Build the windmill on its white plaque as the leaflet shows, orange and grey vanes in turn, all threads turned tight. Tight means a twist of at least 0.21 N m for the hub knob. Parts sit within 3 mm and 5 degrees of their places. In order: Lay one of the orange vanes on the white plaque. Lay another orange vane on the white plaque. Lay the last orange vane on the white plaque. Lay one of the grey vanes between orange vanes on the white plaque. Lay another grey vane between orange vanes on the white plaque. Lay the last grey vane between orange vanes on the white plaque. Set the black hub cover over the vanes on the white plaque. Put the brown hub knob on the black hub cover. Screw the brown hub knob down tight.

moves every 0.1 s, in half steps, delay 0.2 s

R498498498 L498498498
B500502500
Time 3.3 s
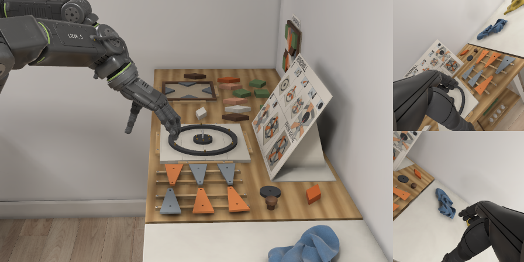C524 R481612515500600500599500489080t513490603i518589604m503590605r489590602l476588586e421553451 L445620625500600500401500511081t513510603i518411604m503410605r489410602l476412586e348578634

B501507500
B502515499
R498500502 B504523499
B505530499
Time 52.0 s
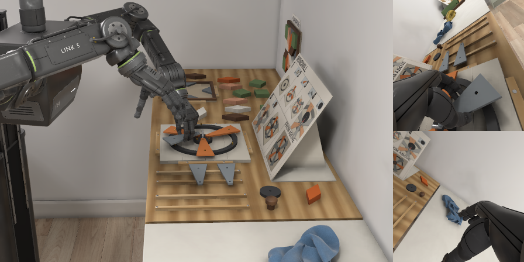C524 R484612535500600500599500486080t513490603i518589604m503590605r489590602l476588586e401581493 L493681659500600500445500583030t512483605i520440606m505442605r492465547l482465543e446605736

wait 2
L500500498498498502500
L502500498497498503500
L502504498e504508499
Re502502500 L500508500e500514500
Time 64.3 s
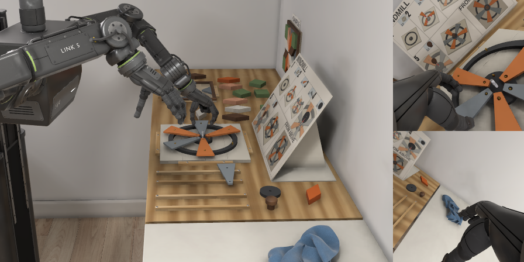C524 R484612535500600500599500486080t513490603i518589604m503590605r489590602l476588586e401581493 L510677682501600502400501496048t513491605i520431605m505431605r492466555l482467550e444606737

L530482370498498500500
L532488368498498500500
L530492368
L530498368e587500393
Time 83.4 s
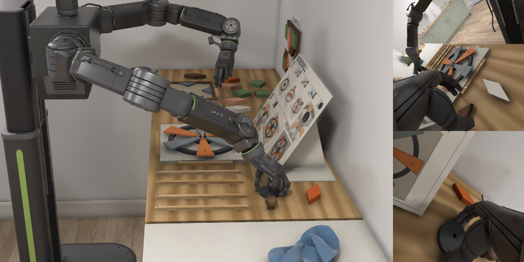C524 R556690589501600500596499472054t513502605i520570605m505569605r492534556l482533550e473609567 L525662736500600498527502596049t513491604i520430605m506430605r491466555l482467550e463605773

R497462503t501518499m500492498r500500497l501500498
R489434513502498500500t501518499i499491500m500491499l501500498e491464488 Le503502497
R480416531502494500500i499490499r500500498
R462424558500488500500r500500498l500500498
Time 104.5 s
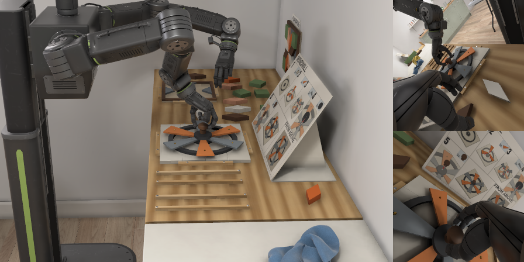C524 R509675669499600500600501497035t512516604i521564605m505563605r492534554l482533548e488585610 L525662736500600498527502596049t513491604i520430605m506430605r491466555l482467550e463605773

R499496496503408497500i500495500e481524426
R500496498504444499500t500504500i500494500m500495500
Rt500499500i500499500m500499500
Rt500507499i500496499m500497499r500500499l500500499
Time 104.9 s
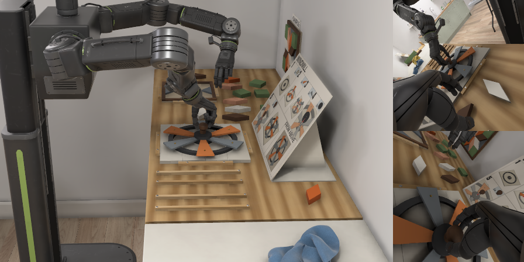C524 R509675669500600499572501569028t513519604i520560606m505560605r492534555l482533550e485591588 L525662736500600498527502596049t513491604i520430605m506430605r491466555l482467550e463605773

R498500498500498500500t500514497i499494498m500495498r500500497l501500498
Rt501519495i499491498m500493497
Rt501517495l501500498
R498498498502504500500t502520494i499489497m500490497r500500498l501500498
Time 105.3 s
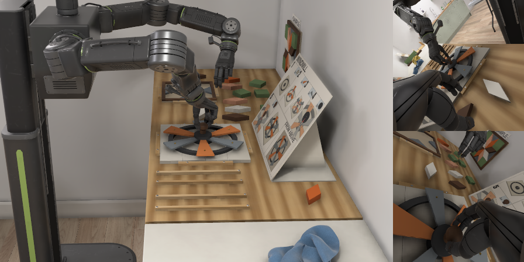C524 R509675669500600500567500574026t513520604i520559605m505559605r492534554l482533549e484591588 L525662736500600498527502596049t513491604i520430605m506430605r491466555l482467550e463605773

R498498500500524500500t502521494i498488497r500500498
R498500500500552500500t502521493r500500498l500500498
R498500500500588500500t502518494i498490497m499491497r500500498l500500498
R498500500500618500500t503521493i499489497r500500498e525540558
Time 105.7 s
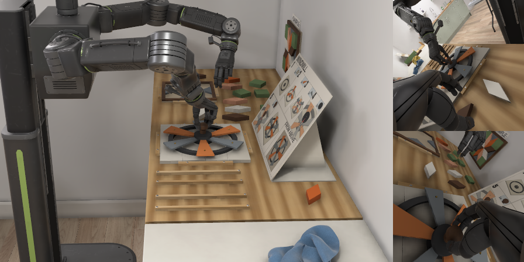C524 R509675669500600500570500571025t513521604i520558605m506558605r492534552l483533547e484592588 L525662736500600498527502596049t513491604i520430605m506430605r491466555l482467550e463605773

R496500501500636500500t503522493i499488497m499490497r500500498l500500498e529504604
R496500501500644498500r500501498e523456649
R496500501498644498500l500501499e507428670
R498498498496646499500e488422677
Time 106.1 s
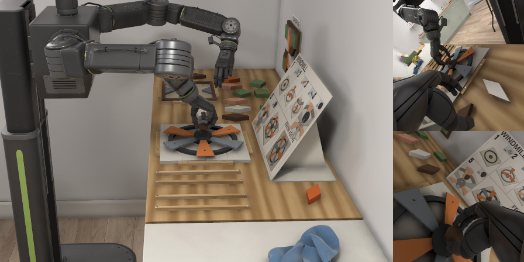C524 R509676669498600501600502506024t512521604i520558605m505558605r492533549l482533544e489595603 L525662736500600498527502596049t513491604i520430605m506430605r491466555l482467550e463605773

R498498498496646499500e478446659
R498498498498644498500t503516496i498491498m500492498e474468631
R498498500498622498500t500506499i499497499m500497499e476486602
R498498500500590498500t499500500i500501500m500501500e480494574
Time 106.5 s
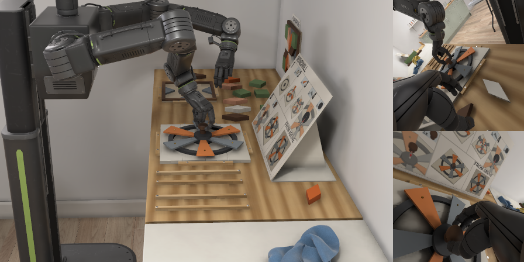C524 R509676669499600500569501427024t512521604i521558605m505558605r492534548l482534544e487584629 L525662736500600498527502596049t513491604i520430605m506430605r491466555l482467550e463605773

R498498500500532500500t499499500m500502500e492500528
R498498498500474500500t500498500i500502500m500502500e505506487
R497500497500420500500t501498500i500502500m500502500e518512445
R499500496500384500500t501495500i500504500m500504500r500500501l500499501e518504424
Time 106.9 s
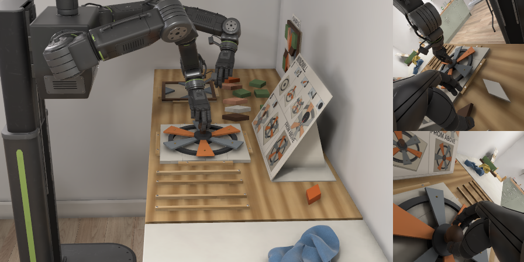C524 R509675669500600500530500405028t511519604i521560606m505561606r492534548l482534544e485583636 L525662736500600498527502596049t513491604i520430605m506430605r491466555l482467550e463605773

R498498498502364500500i500503500m500503500r500500503l500499502
R496498499502356500500l500499504e509494402
R494498499502354500500m501500500r499501504e510516371
R496498499502354500500r500500504e506544345
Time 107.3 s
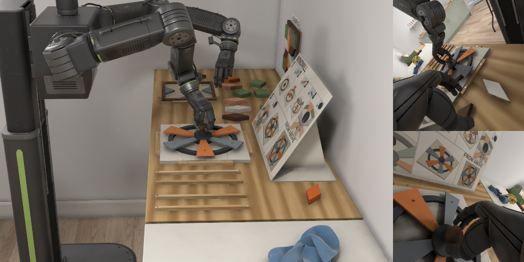C524 R509676669499600500584500445036t512515604i521564605m505564606r492534550l482533545e487582622 L525662736500600498527502596049t513491604i520430605m506430605r491466555l482467550e463605773

R497498497502356500500r500499504l500500501e494554337
R499498494502360498500t500503500i499497500m500497500l500500502e482546356
R499498494503380497500t500505500i499494500m500494500e478528394
R499498496503410497500e481526426
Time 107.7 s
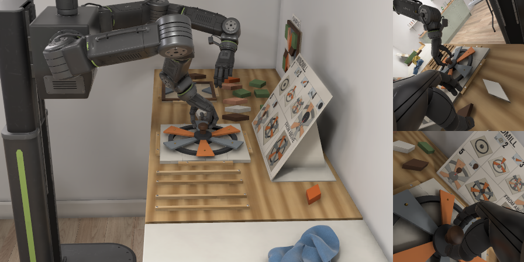C524 R509676669498600499598502519037t512514604i520564605m506564605r492534554l482532548e488587603 L525662736500600498527502596049t513491604i520430605m506430605r491466555l482467550e463605773

R500498498504466499500t500504500i500494500m500494500e490538457
R500498498502524500500t500504500i500499499m500500499
R498500498500580500500i500497499m500497498
R498500498500616500500t501512497i499494498m500493497r500501498l500501499e525534566
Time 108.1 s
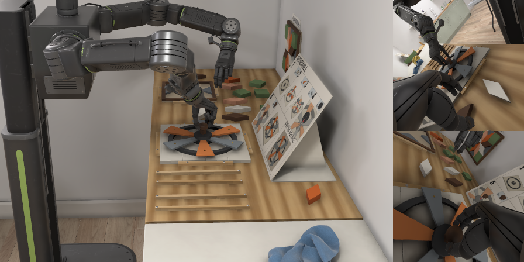C524 R509675669500600499574500568028t512519604i520559606m505559606r492533555l482532550e485595588 L525662736500600498527502596049t513491604i520430605m506430605r491466555l482467550e463605773

R496500501500636500500t503519494i499489497m499489496r500500497l501500498e530494608
R496500501500644498500t503520493i498488497m499488496e523448651
R496498501498646498500t503520493i498488497r500500498l501500498e508424672
R498498500497646497500t503520494i498488497r500500498l501500498e488420677
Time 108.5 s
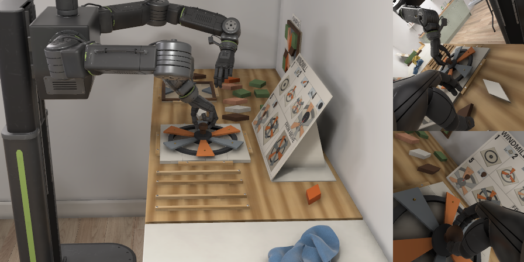C524 R509676669498600500600502506024t512521604i520558605m505558605r492534553l482533548e489595603 L525662736500600498527502596049t513491604i520430605m506430605r491466555l482467550e463605773

R500498498497646497500r500500498e478444657
R500496498497642497500t502515496i499491498m500491498l500500499e472466633
R498496500498622498500t501505499i500497500m500497500r500500501l500500501e475486600
R498496500500590500500t500500499i500501500m500501500e481494570
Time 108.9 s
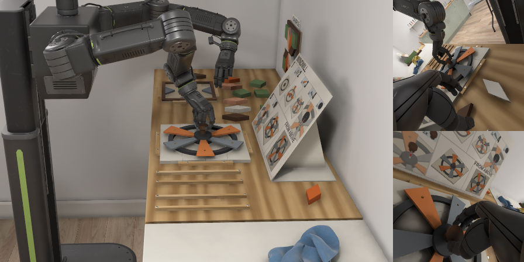C524 R509676669500600500568501427024t512521604i520558605m505558605r492533551l483533546e487584630 L525662736500600498527502596049t513491604i520430605m506430605r491466555l482467550e463605773

R498498500500532500500t500499500i500502500m500502500e494502526
R498498498500474500500t500499500i499502500m500502500e505504487
R497498497500420500500t500498500i499503500m500502500e517510447
R499498496500384500500t500498500i499503500m500503499e518502424
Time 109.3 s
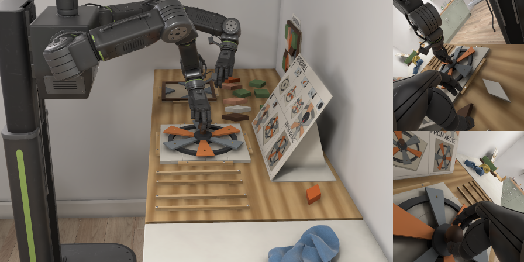C524 R509676669500600500530500405028t512519604i520560605m505560605r492533552l483533547e485583636 L525662736500600498527502596049t513491604i520430605m506430605r491466555l482467550e463605773

R498500498502364500500t500498500i500502500m500502499
R496500499502356500500e510496397
R494498499502354500500e510518369
R496498499502354500500t500499500e505540347
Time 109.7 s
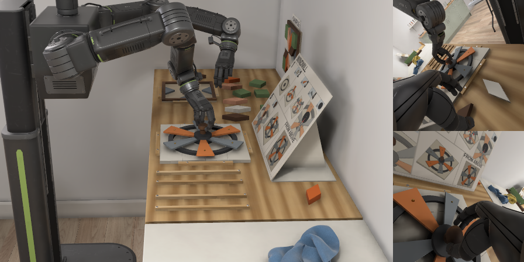C524 R509676669500600500577500436033t512517604i519563605m505563605r492533552l483533547e487583626 L525662736500600498527502596049t513491604i520430605m506430605r491466555l482467550e463605773

R497498497502356500500m500500501r500500501l500500501e493550342
R499498494502360498500t501502501i500497500m501499501r499500503l500500503e482546356
R499498494503380497500t501504501i500495500m501496501e478530394
R499498496503406497500m500495500e481524426
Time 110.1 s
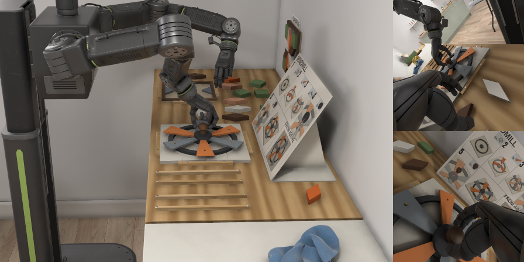C524 R509676669499600499596502529034t512516604i520563605m505563605r492533553l483533548e487589597 L525662736500600498527502596049t513491604i520430605m506430605r491466555l482467550e463605773

R500498498504442499500t500505500i500495500m500495500
Rt500503500i500500499m500499500
Rt500509498i500496499m500496499l500500499
Rt501518495i499492498m500493497r500500498l500500498
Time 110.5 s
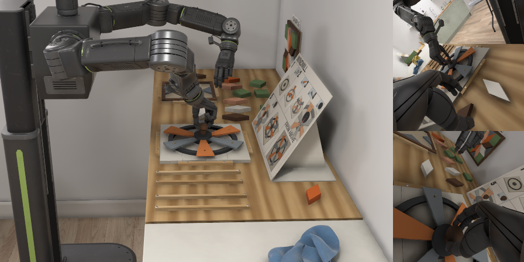C524 R509676669500600499570500572027t513519605i520560606m505559606r491534555l482533550e485592588 L525662736500600498527502596049t513491604i520430605m506430605r491466555l482467550e463605773

Rt502524492i499489498m500489496
R498498498500504500500r500500497l501500498
R498498500500524500500i498488497m500489496l501501498
R498498500500552500500r500500498
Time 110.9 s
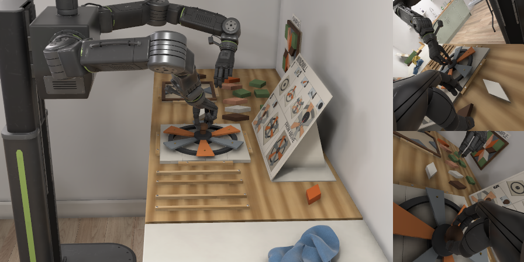C524 R509676669500600500567500574024t513521605i520558605m505559605r491533554l482533549e484592588 L525662736500600498527502596049t513491604i520430605m506430605r491466555l482467550e463605773

R498500500500588500500r500500498l500500498e517538529
R498500500500618500500
R498500500500636500500r500500498l500500498e529508604
R496500501498644500500e524460644
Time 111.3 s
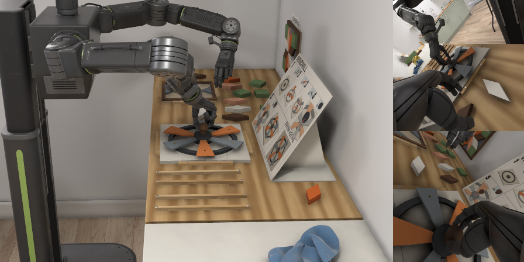C524 R509676669499600500584501554024t512522605i520558605m505558605r491534552l482534547e485596589 L525662736500600498527502596049t513491604i520430605m506430605r491466555l482467550e463605773

R498500500498644498500r500501498l500501498e508424674
R498498500496646499500e489420679
R500498498495646497500e478442659
R498498498496642499500t502517495i499492498m500491497e473468635
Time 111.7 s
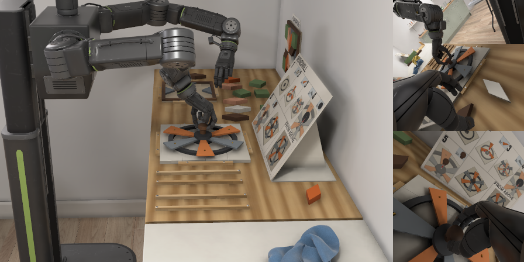C524 R509676669499600501593502463024t512522604i520558605m505559605r492534549l482534544e489588617 L525662736500600498527502596049t513491604i520430605m506430605r491466555l482467550e463605773

R498498498498622498500t501506498i500497499m500497499e474484604
R498498498500590498500t499500500i500501500m500501500e481494570
R498498498500532500500t500499500m500501500e493500524
R498498498500474500500t500498500i499502500m500502500e507506484
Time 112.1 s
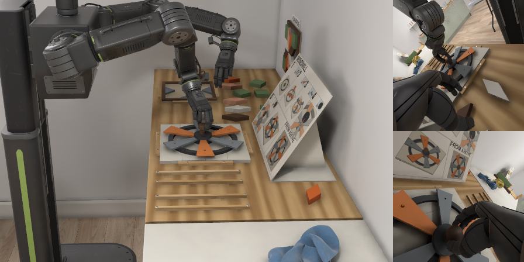C524 R509676669500600500538500407025t512521604i521558605m506559605r492534549l482534544e485583637 L525662736500600498527502596049t513491604i520430605m506430605r491466555l482467550e463605773

R497498497500420500500t500498500i499502500m500502500e516510445
R498498498500384500500t500494500i500505500m500505500r500500501l500500501e518504424
R498498498502364500500t500495500i500504500m500504500r500499504l501498502
R496498499502356500500t501497500i500502500m500502500r500499503l500499504e510494397
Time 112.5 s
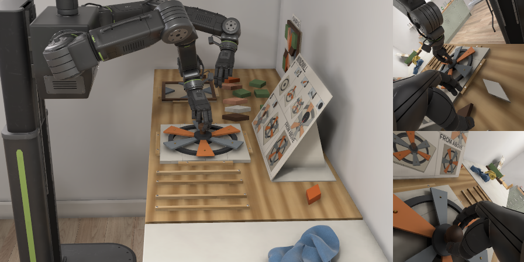C524 R509676669500600500554500416031t512518605i520561605m506562605r492534549l482534544e486584630 L525662736500600498527502596049t513491604i520430605m506430605r491466555l482467550e463605773

R496500499502354500500r500499503e510516371
R496500499502354500500m500499500r500500502l500500502e505542347
R497498497502354500500l500500501e493550342
R497498495502358498500t500504500i500497500m500497500r500501503l501500503e482548354
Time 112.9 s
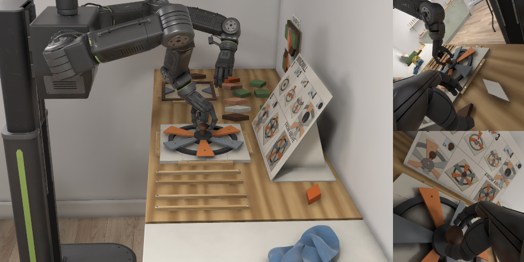C524 R509676669499600499599501486037t512514605i520564605m506565605r492533552l482533547e488585610 L525662736500600498527502596049t513491604i520430605m506430605r491466555l482467550e463605773

R499496496503380497500t500505500i500495500m500495500e478534392
R499498496503410497500t500505500i500495500m500495500e481530426
R500496498504468499500t500505500i500495500m500495500e490536457
R500498498502524500500t500504500i500499500m500499500
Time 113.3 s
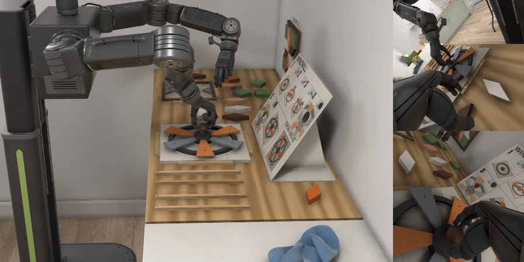C524 R509676669500600499579501561031t513517605i520561605m506561605r492534555l482533550e485592590 L525662736500600498527502596049t513491604i520430605m506430605r491466555l482467550e463605773

R498500498500580500500t500503499i500498499m500498499
R498500498500616500500t501512497i499494499m499494498r500500498l500500498e525532566
R497500503502636500500t503519494i498490497m499489496e530494614
R497498503500644498500t503521493i498488497m499488495r500500497e524448652
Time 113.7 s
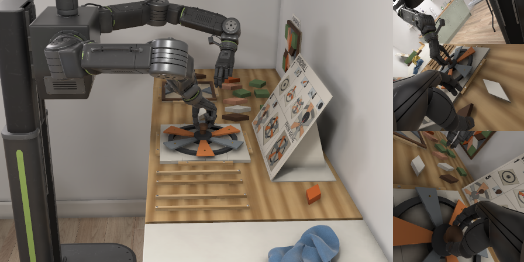C524 R509676669499600499589501546027t512520605i520559605m506560606r492534556l482533550e487599591 L525662736500600498527502596049t513491604i520430605m506430605r491466555l482467550e463605773

R498498500498646498500i498488497m500488496l501500498e508424672
R498498498495646497500r500500498e488420677
R500496498495646497500r500500498l501500498e478444657
R500496500497642497500t502516496i499491498m500491497l500500499e474470631
